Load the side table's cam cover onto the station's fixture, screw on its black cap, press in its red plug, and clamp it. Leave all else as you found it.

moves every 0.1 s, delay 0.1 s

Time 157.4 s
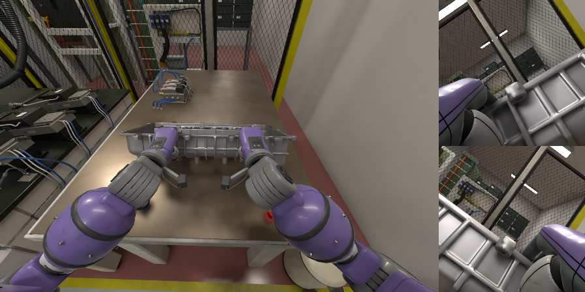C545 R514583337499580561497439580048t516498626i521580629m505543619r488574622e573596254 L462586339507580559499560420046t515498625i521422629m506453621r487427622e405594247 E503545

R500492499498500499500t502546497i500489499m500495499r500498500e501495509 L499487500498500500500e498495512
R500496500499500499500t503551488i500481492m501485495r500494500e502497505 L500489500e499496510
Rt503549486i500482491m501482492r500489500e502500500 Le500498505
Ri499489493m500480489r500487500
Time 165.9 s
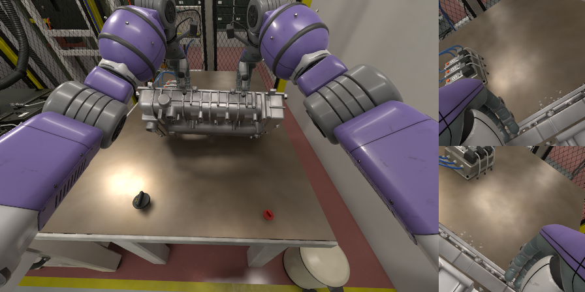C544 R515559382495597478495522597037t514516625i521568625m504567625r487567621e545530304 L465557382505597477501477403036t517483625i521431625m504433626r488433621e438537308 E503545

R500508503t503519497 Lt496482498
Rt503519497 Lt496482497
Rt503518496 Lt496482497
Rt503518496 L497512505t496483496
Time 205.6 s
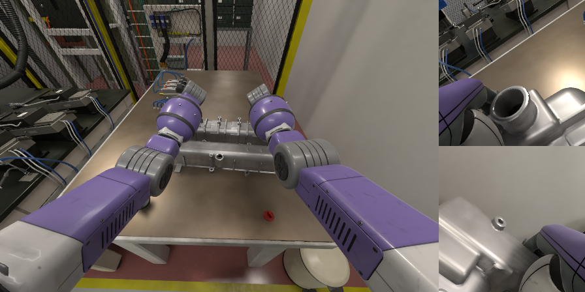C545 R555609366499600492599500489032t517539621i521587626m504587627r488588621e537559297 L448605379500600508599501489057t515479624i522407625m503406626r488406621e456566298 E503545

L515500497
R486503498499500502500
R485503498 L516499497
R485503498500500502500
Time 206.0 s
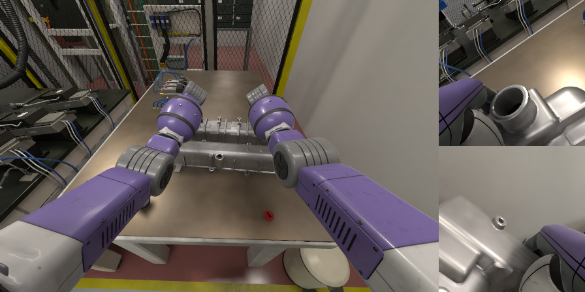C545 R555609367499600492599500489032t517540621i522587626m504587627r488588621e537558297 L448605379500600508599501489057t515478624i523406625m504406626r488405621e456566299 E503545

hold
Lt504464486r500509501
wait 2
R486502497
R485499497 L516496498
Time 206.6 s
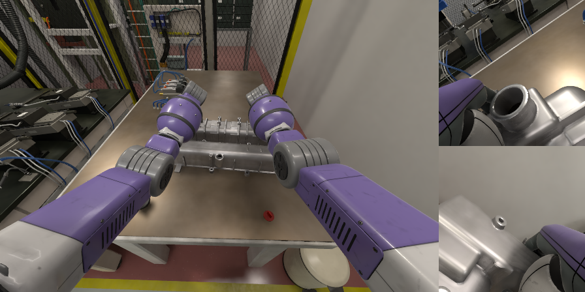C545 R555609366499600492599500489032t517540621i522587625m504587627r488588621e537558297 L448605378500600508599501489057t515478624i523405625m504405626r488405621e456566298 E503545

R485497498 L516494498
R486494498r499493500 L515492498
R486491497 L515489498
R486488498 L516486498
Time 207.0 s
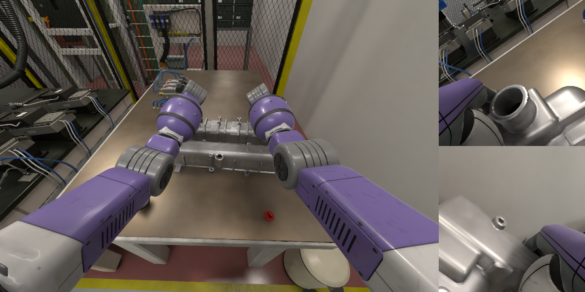C545 R555608366499600491599500489033t517540621i522587625m504588627r488588621e537559297 L448604378500600507599501489058t515478624i523405625m504405626r488405621e456566298 E503545

R486485499 L515484499
R486482500 L515481499r500508501
R486480500 L515481499
R487479500 L515483499
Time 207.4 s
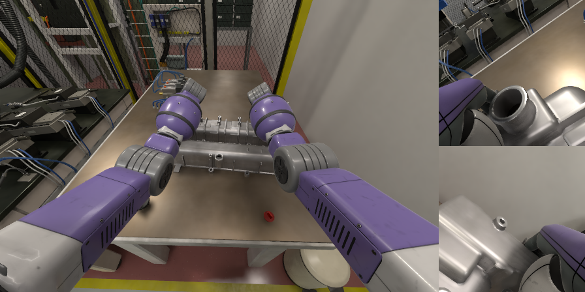C545 R555607365497600491599502489033t517540621i521588625m504588627r488589622e537561295 L448603377501600506599500489058t514477624i522405625m504405626r488404621e456566298 E503545

R487481500 L515485499
hold
R487485501 L514487498
L514488498
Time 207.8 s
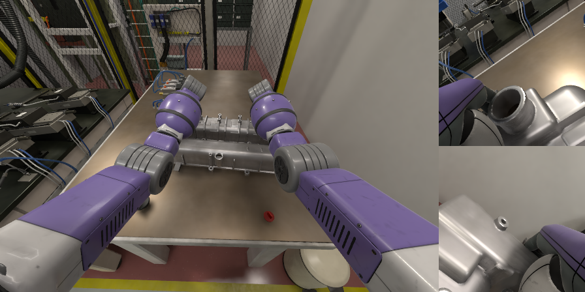C545 R555605365497600491599502488033t517541621i521588625m504588627r487589622e537561296 L449601378501600507599500489058t514477624i522405625m504405626r488404622e456565298 E503545

hold
R486486500 L515489498
hold
hold
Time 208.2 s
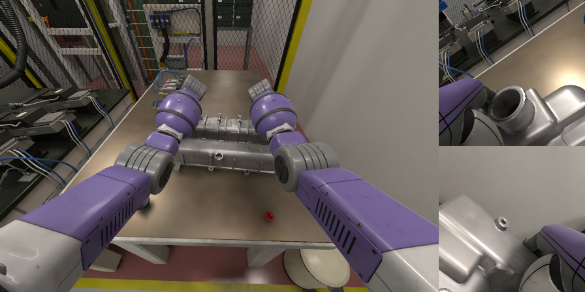C545 R555605365497600491599502488033t517541621i521588625m504588627r487589622e537560296 L448601378501600507599500489058t514477624i522405625m504405626r488404622e456565298 E503545

hold
B495500500
B483500500
B468500500
B458500500
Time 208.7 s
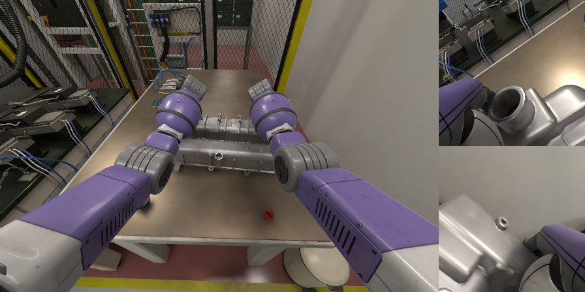C545 R555606364497600491599502488033t517541621i521588625m504589627r487589622e537560294 L448601377501600507599500489058t514477624i522405625m504405626r488404622e455565297 E503545

B458500499
B471500499
hold
hold
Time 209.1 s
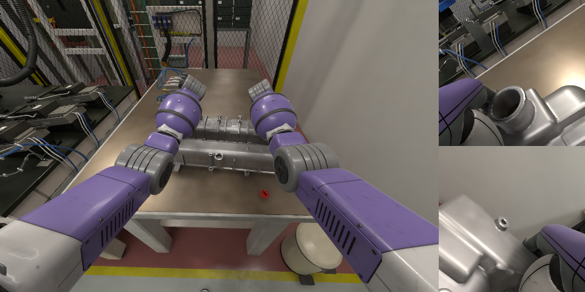C544 R555604365497600492599502488033t517541621i521588625m504589627r487589622e537561298 L449600378501600508599500489058t514477623i522405625m504405626r487404622e456565301 E503545

hold
hold
hold
hold
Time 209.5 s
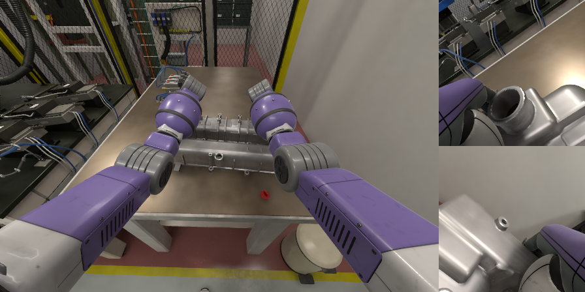C545 R555606364497600491599502488033t517541621i521588625m504589627r487589622e537560295 L449601378501600507599500489058t514477624i522405625m504405626r488404622e456565297 E503545

hold
hold
hold
hold
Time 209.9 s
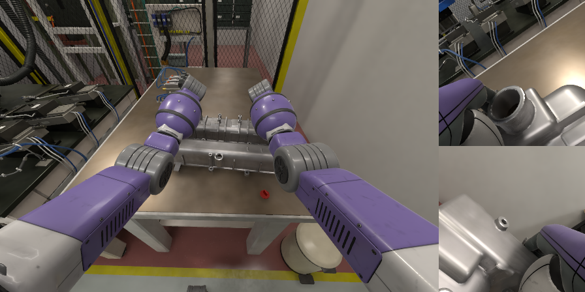C545 R555605364497600491599502488033t517541621i521588625m504589627r487589622e537561295 L449601378501600507599500489058t514477624i522405625m504405626r488404622e456565298 E503545

R487487501 L515489498
R487490502 L515492499
R486493502 L515494499e504496502
R486493501e496492503 L515494499e502496502
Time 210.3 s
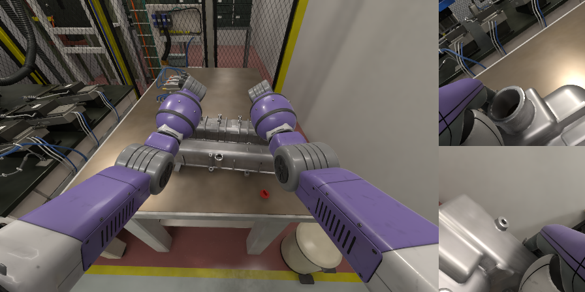C545 R555606365497600491599502488033t517541621i521588625m504589627r487589622e537560296 L449602378501600507599500489058t514477624i522405625m504405626r488404622e456565298 E503545

R486494500e497492503 L514494498e503496502
R487494500e496492502 L515494499e504496501
R487497501e494494502 L515495499e504496501
R487499501e494496502 L516496499e505497501
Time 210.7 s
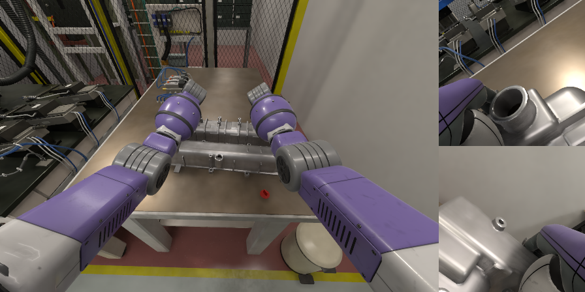C545 R555608365498600491599501489033t517541621i521588625m504589627r487589621e539560296 L449605378501600507599500489058t514477624i522405625m504405626r488404622e454565299 E503545

R487501501e495497501 L516498499
R488503501e496498501 L515499500
R492503501e498500501 L511499500
R496503501500500502500e501501501 L506499501500500499500
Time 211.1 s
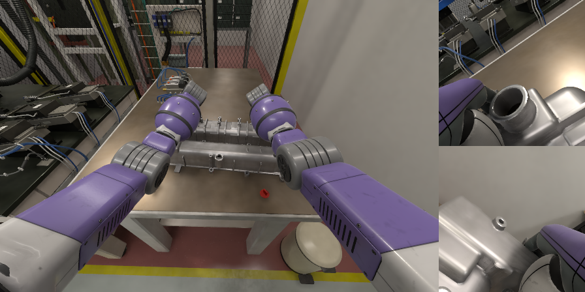C545 R555608366499600491599500489032t517541621i521588625m503588627r487589621e539558298 L449605379500600507599501489058t514477623i522405625m504405626r488404621e454565300 E503545

R500503501e504501501 L501499502
R503503500499500502500t503523488i499471496m501481496r501495500 L498499502500500500500t503471491i498530498m501521498r500505500
R503503500t501509497i500492500m500495500r500499500 L498499502t501488498i499508500m500506500r500501500
Rt500502500i500503500m500503501r500503500 Lt500497500i500496500m500496500r500496500
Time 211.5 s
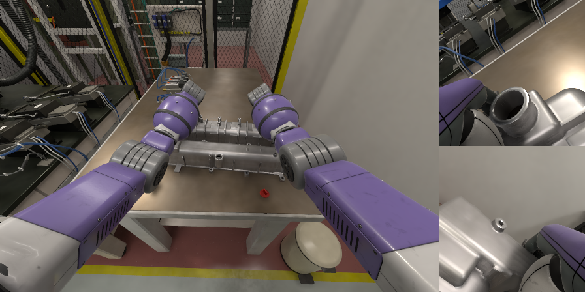C544 R556608366497600491599502489033t516537622i521585626m503585626r487586621e540558298 L447605379501600507599500489058t514482624i522410625m504409626r487408622e453564300 E503545

Rt500502499i500504500m500504500r500504500 Lt501497500i501495500m500495500r500495500
Rt500502499i500505500m500505500r500505500 L500499501t501498500i501495500m500495500r500495500
Rt500501499i500504500m500504500r500504500 Lt501499499i500496499m500496500r500496500
Rt500494500i500506500m500506500r500506500 Lt501504500i500494500m500494500r500494500
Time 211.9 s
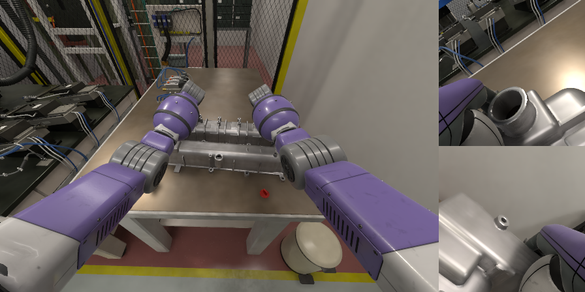C545 R556609366496599490599502489039t516535622i521589626m503589627r487590621e540558298 L447605379501600507599500489064t514483624i523405625m503404626r487403622e453564300 E503545

Rt500481502i500506500m500505499 Lt501516500i499492500m500491500r500492500
R501498501t499472502i500503500m501501499r500501500 Lt501525499m501493499r500493500
Rt499481502i500499500m501498499r500498500 Lt500517500
R500497501501500500500i500497500m501496499r500496500 L500497500t500506500i499501500m500498499
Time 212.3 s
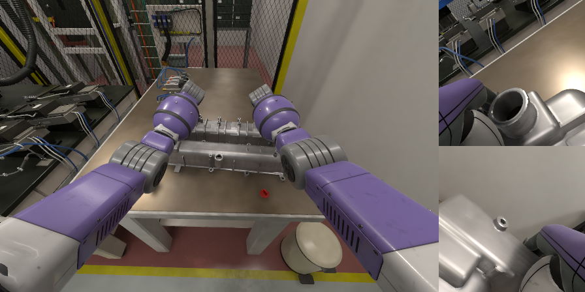C545 R556609366497599490599502489062t516518624i521595626m503594626r487595621e541558298 L447605379501600507599500489088t515498624i522396625m504395626r487394622e453564300 E503545

R499492499504500500500t500499500i500496500m500496500r500496500 L500492499502500500500i499502501r500501500
R500486498507500500500i500496500m500496500r500496500 L500486498505500500500i500503501m500501500r500503500
R500481497510500500500i500495500m500496500r500496500 L500481497508500500500t500499500i500504500m500503500r500504500
R499476496513500499500i500495500m500495500r500495500 L500476496511499500500i500505500m500504500r500504500
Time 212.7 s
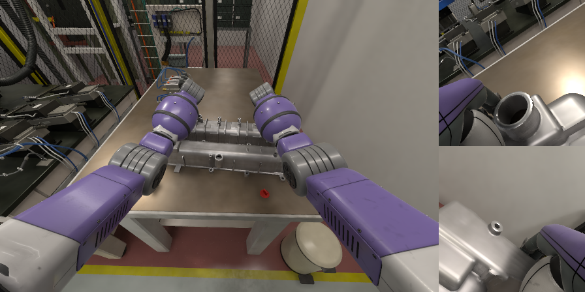C545 R556606366497600496599503489066t515509624i521591626m504589626r487590621e543563296 L447602379501599510599500489094t515504624i521397625m504394625r487395622e452566299 E503545

R499472495516500499500i500496500e498528484 L500471495512499500500m500504500r500504500
R500468494517499500500i500497500e492527484 L499468495513500500500m500504500r500504500
R498470494516496499500e495522485 L495471495512501500500m500504500r500503500
R496476495513493497500 L492477496510501500500m500503500
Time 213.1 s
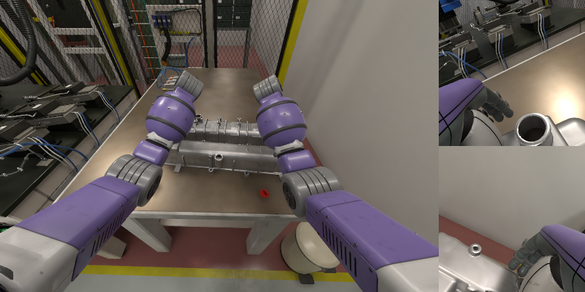C545 R556595365497598518599505491061t515510624i521586626m504585626r487585621e543575289 L447590378501596527599502490088t515504624i521403625m504399625r487400622e447572296 E503545

R493483498509488496500 L487484498506501500500m500502500
R491491499504484495500 L484492499502502500500
R490494500502482494500 L482496499499502500500
R490496500501483494500 L482497499499502501500
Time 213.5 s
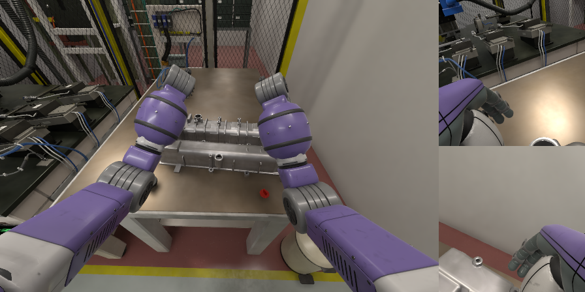C545 R553587364498595531600500508060t515510624i521585626m504585626r487585621e545581284 L442583377501593536599503488087t515504624i521403625m504402625r487401622e442575294 E503545

R490497500501483494500 L481498499498502501500
R491498500501483494500 L482500499498502501500
R491498501500483494500 L482499499498502501500
R490498501500482494500 L482499499498502501500
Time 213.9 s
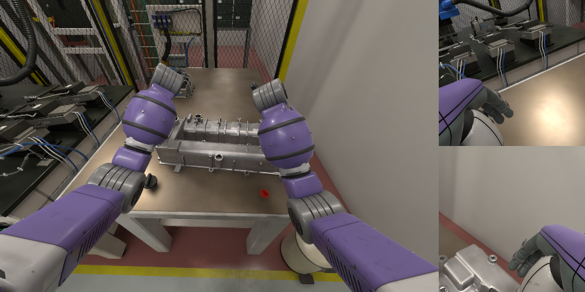C545 R549586364498595532594491532060t515510624i521585626m504585626r487585621e548585281 L434583376501594534599504485087t515504624i521403625m504402625r487401622e438575293 E503545

R490498500500482494500 L482499499498502500500e485499498
R491498500500482494500 L481500499498502500500
R490498500500483494500 L482499499498502501500
R491498500501483495500e515501495 L482499499498502501500
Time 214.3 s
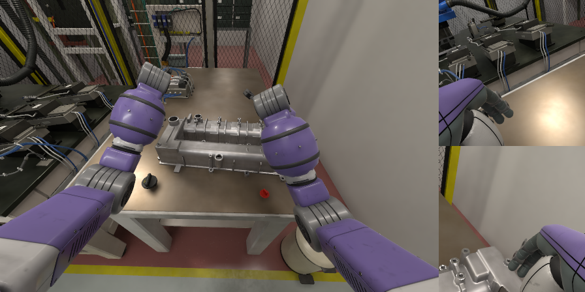C545 R545585364499595531581483555060t515510624i521585626m504585626r487585621e552587278 L427582375502595531598504482087t515504624i521403625m504402625r487401622e432575292 E503545

R490498500501483495500e520499496 L481500499499502501500
R491498500500482494500e519498496 L481500499499502501500
R490499500500482494500e514499496 L482500498498502501500
R490498500500483494500 L482500499498502500500
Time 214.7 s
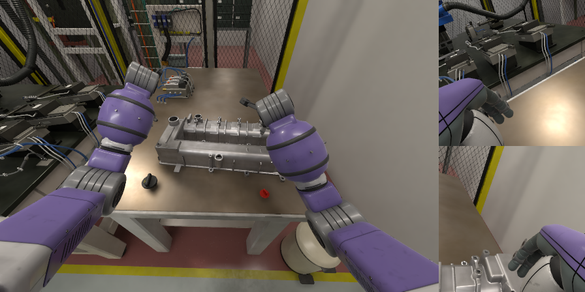C545 R541585364500595531563476574060t515510624i521585626m504585626r487585621e559587277 L419583375501596529598505479087t515504624i521403625m504402625r487401622e427574291 E503545

R491499500500483494500 L481501499498502500500
R491498501501483495500 L482500499498502501500
R491498500500482495500 L482499499498502501500
R491498500500482494500 L482499499498502501500
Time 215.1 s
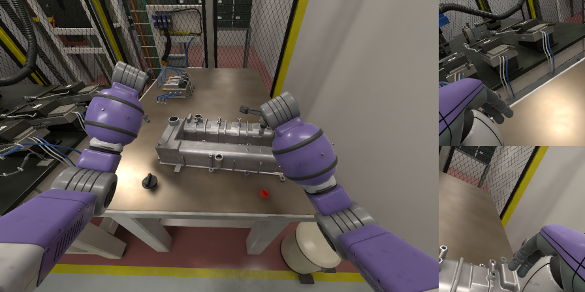C545 R537584364500595532540471587060t515510624i521585626m504585626r487585621e564587275 L411583375501597526597505475087t515504624i521403625m504402625r487401622e423574290 E503545

R490498500500482494500 L482499499498502501500
R490499500500483494500 L482500499498502501500
R490498500500483494500 L481500499
R491498501501483495500 L482500499499502501500
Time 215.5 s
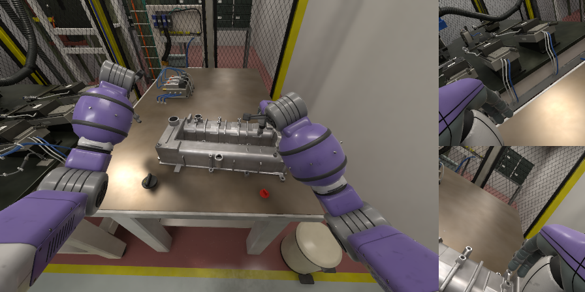C545 R533583364501595532514469594060t515510624i521585626m504585626r487585621e568585275 L403583374501597523596505472087t515504624i521403625m504402625r487401622e419572289 E503545

R491498501501482495500 L482500498498502501500
R491499500500483494500 L482500498498502501500
R492498500500485495500 L484499499498502500500
R493499500500487496500 L487500500
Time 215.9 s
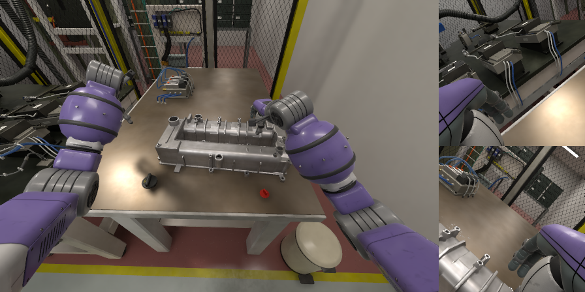C545 R529583364501595532487468594060t515510624i521585626m504585626r487585621e572583275 L396583373500598520595506470087t515504624i521403625m504402625r487401622e415571288 E503545

R495499500500489497500 L489499500499501501500
R496499500500492498500 L492500499
hold
R499500500 L499500500
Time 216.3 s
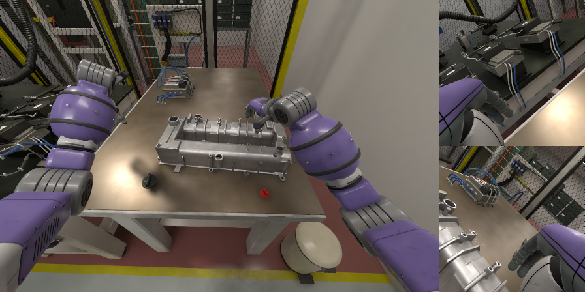C545 R526582364500595532470469590060t515510624i521585626m504585626r487585621e574581276 L391583373500598519595506468087t515504624i521403625m504402625r487401622e413570288 E503545

R500500500500500500500
hold
hold
B501497500
B502493500
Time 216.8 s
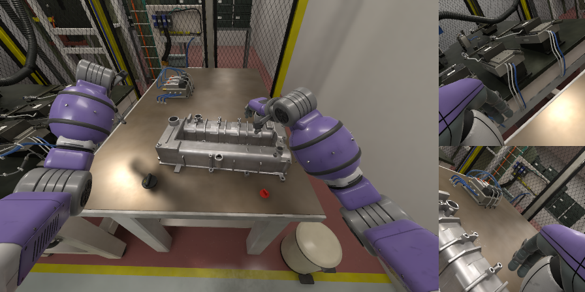C545 R526582364500595532469469590060t515510624i521585626m504585626r487585621e575581276 L391583373500598519595506468087t515504624i521403625m504402625r487401622e413570288 E503545

B504487500
B505481501
B507476501
B508472501
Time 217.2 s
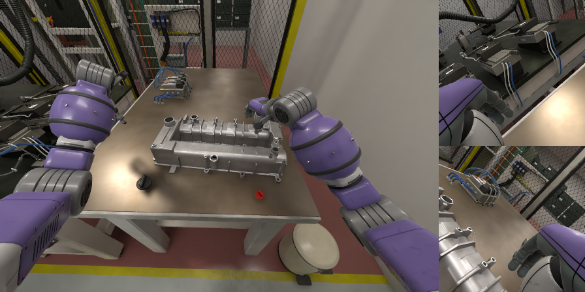C545 R526582364500595532469469590060t515510624i521585626m504585626r487585621e574581276 L391583373500598519595506468087t515504624i521403625m504402625r487401622e412570288 E503545

B508469500
B509466501
B510465501
B510463501
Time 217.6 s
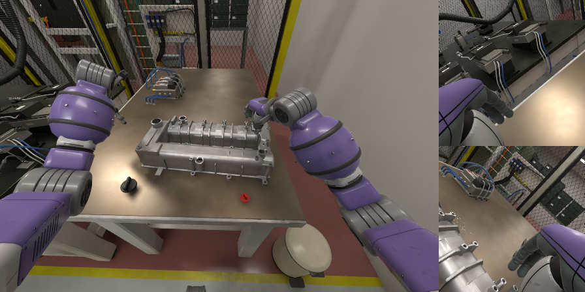C545 R526582364500595532469469590060t515510624i521585626m504585626r487585621e573581276 L391583373500598519595506468087t515504624i521403625m504402625r487401622e411570288 E503545

B510462501
B510463501
B510465501
B509467501
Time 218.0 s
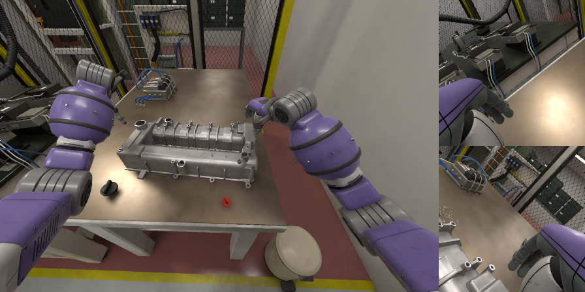C545 R526582364500595532469469590060t515510624i521585626m504585626r487585621e572580276 L391582373500598519595506468087t515504624i521403625m504402625r487401622e410570287 E503545

B508469501
B507473500
B507477500
B505482501
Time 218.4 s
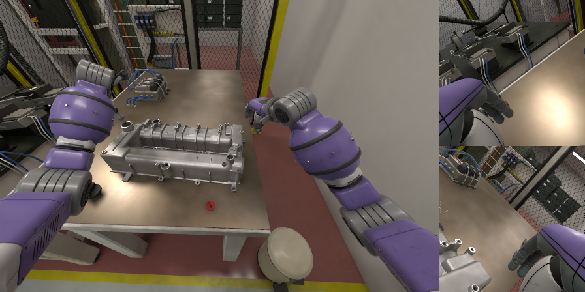C545 R526582364500595532469469590060t515510624i521585626m504585626r487585621e573581276 L391582373500598519595506468087t515504624i521403625m504402625r487401622e411570288 E503545

B504487501
B502493500
hold
hold
